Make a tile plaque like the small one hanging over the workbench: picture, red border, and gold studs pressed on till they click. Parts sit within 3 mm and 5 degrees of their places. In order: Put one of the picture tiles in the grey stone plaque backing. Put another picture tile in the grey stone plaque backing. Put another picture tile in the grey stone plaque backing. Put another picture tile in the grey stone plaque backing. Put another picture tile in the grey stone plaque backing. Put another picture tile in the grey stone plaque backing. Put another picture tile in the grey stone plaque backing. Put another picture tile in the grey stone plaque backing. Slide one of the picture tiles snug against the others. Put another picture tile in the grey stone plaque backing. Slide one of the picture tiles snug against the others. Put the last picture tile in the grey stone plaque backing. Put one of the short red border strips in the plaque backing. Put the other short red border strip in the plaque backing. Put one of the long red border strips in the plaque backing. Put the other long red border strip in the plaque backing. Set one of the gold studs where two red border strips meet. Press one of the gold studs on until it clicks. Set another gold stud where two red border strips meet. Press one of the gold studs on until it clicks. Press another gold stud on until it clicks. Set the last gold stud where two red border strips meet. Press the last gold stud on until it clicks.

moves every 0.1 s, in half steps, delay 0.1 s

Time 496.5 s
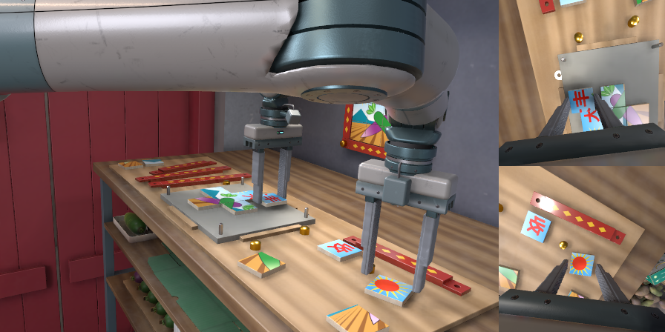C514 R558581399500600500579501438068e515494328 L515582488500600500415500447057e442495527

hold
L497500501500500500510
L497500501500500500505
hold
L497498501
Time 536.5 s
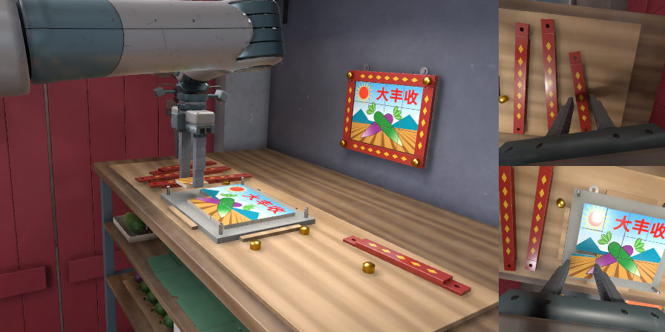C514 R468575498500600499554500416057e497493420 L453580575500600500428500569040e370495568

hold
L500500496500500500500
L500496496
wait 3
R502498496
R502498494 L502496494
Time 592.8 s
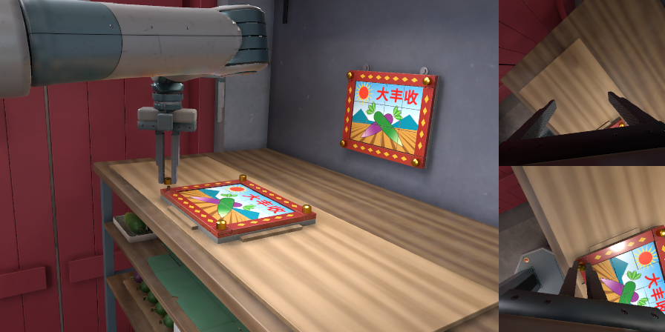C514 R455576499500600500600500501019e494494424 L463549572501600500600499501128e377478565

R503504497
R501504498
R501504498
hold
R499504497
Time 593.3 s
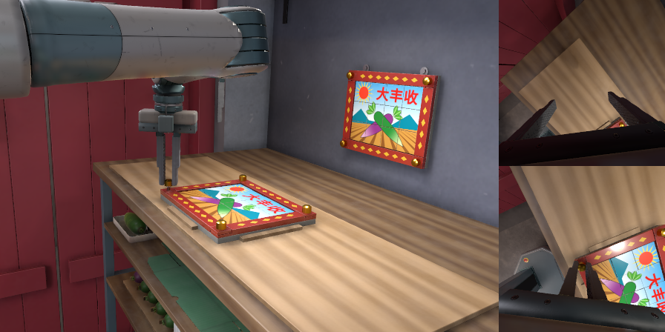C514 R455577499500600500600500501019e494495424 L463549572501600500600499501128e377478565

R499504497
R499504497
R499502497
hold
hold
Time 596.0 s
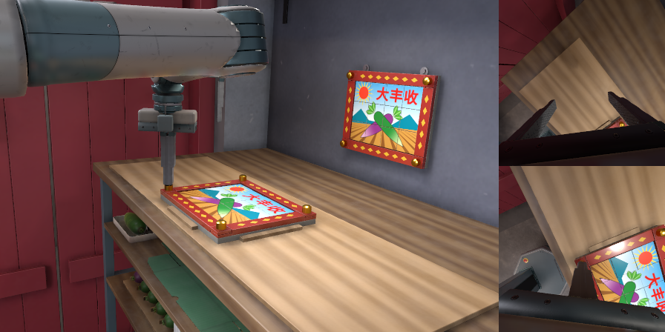C514 R455576499500600500600500501000e494495425 L462548571501600500600499501128e378478564

R499506497
R499498497
R499494497500500500526
R499496497
R500500496
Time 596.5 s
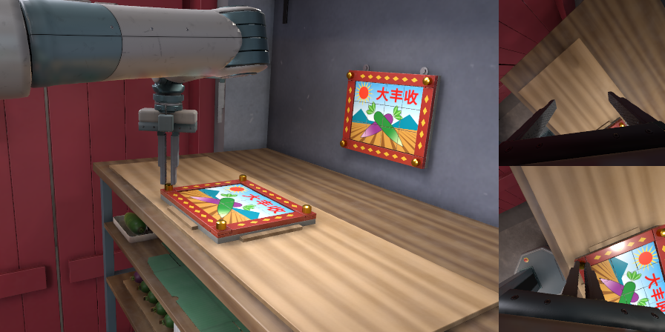C514 R455576499500600500600500501026e494495425 L463549572500600500600500501128e377478565

R500510496
R499518497
R499516497
R499510497
hold
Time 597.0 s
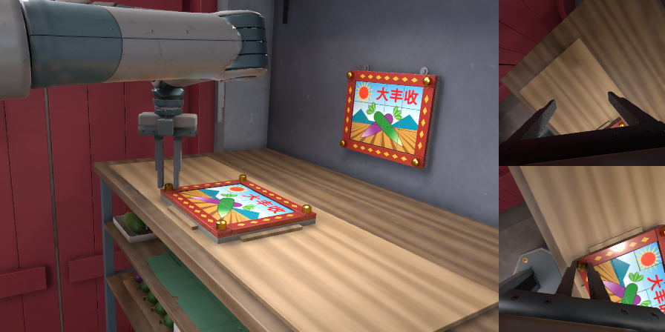C514 R455579499500600500600500501026e494497425 L463549572501600500600499501128e377478565

R499500497500500500474
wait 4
R499494497
R499490497
hold
hold
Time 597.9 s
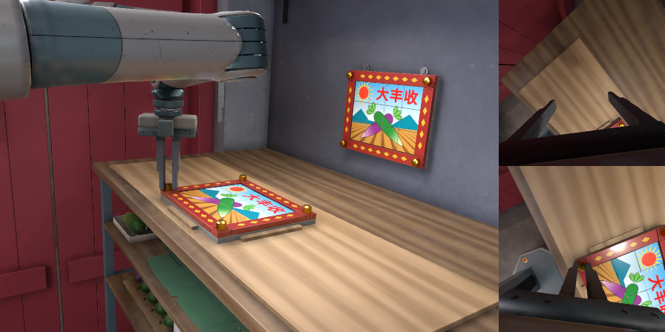C514 R455579499500600500600500501019e494497425 L463549572500600500600500501128e377478565

hold
R499490497502500501510
R499490497502500501508
hold
hold
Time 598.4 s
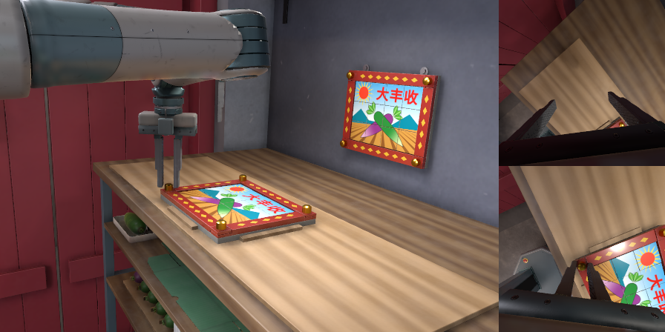C514 R455578499500600500600500501027e494496424 L463548572501600500600499501128e377477565

hold
hold
R499492497
R499478497
R501462492
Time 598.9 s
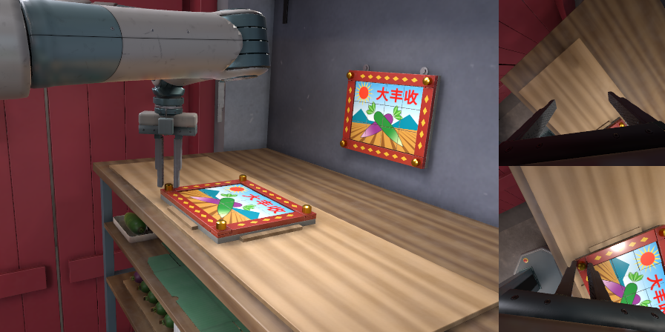C514 R455577499500600500600500501027e494495424 L463549572501600500600499501128e377478565

R509448480
R521442457
R535446428
R549454399500500500540
R561458376500500500540
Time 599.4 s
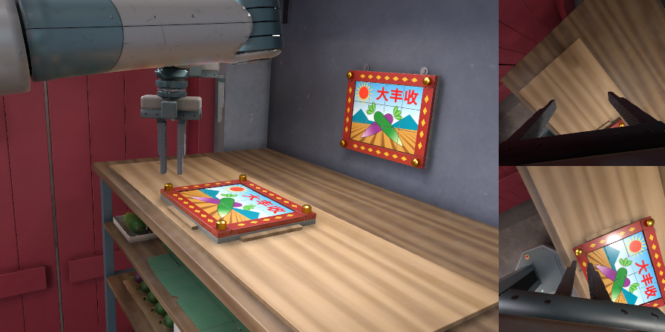C514 R459567491500600501600500501027e498489418 L463549572501600500600499501128e377478565

R568462364498500499540e565470371
R570462360498500499540e557468366
R569462358497500501540
R569462358497500501527
R571462358
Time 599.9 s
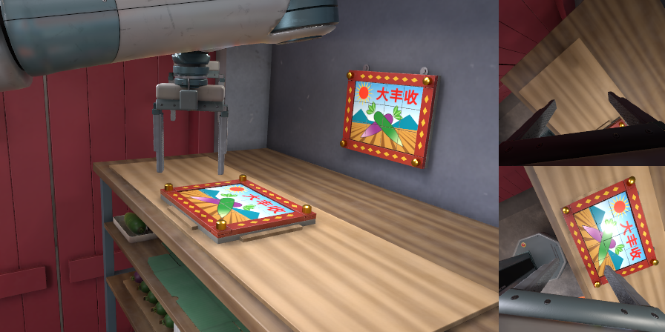C514 R476558458500600501600500501128e514481381 L463549572501600500600499501128e377478565

R571462358
R566464365e513486347
R561466376
R549474399
R535480428
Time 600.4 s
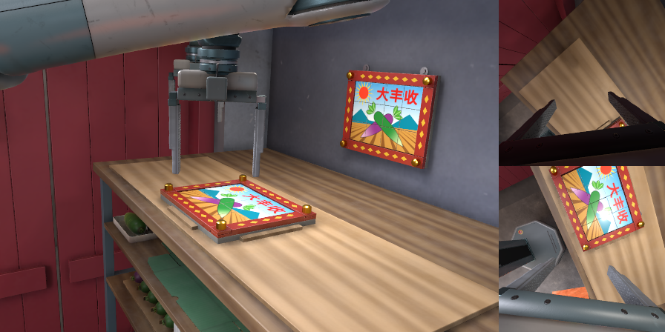C514 R489551431500600501600500501128e517479354 L463548572501600500600499501128e377478565

R521488457
R509494480
hold
hold
hold
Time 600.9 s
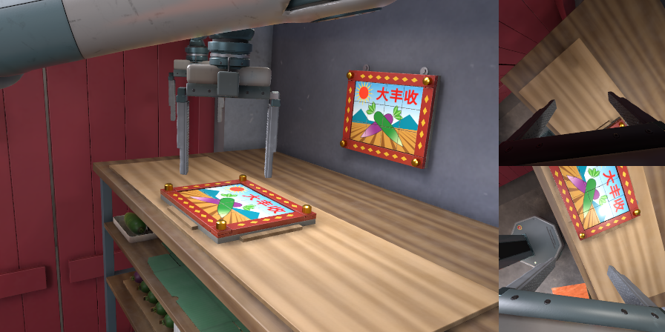C514 R493549424500600500600500501128e516479342 L463549572501600500600500501128e377478565

hold
hold
hold
hold
hold
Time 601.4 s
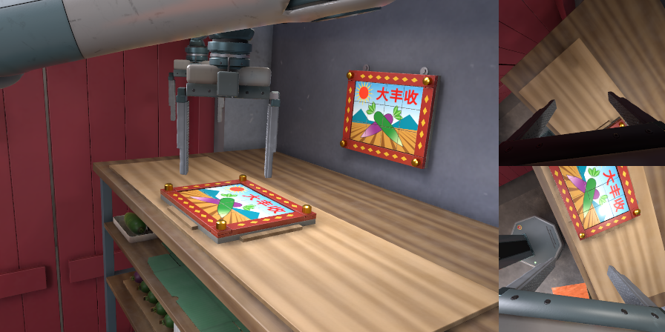C514 R493549424500600500600500501128e516479342 L463549572501600500600499501128e377478565

hold
hold
hold
hold
hold
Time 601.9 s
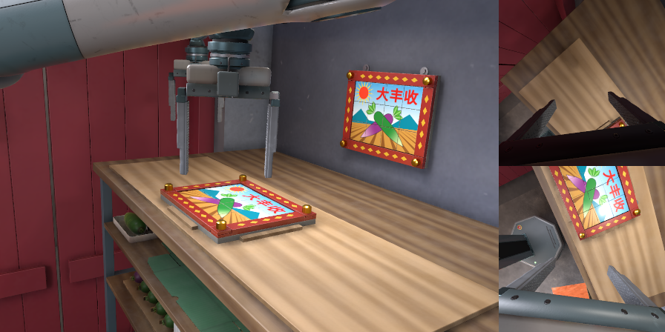C514 R493549424500600500600500501128e516479342 L463549572501600500600499501128e377478565

done
